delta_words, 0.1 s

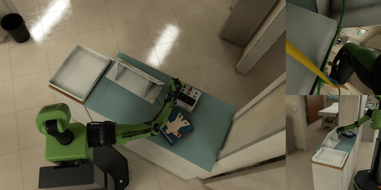R 327 1606 788, 79 29 54, -56 -3 83, 0, tips 16 36 105, 18 57 108, 7 46 62, -10 43 56. Base. Camera 2526, 3 92 39, 100 -3 0

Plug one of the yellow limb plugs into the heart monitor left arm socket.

R right 1 down 2 tipaway 0t502506497i502493496m500500500r500500501 B500500500
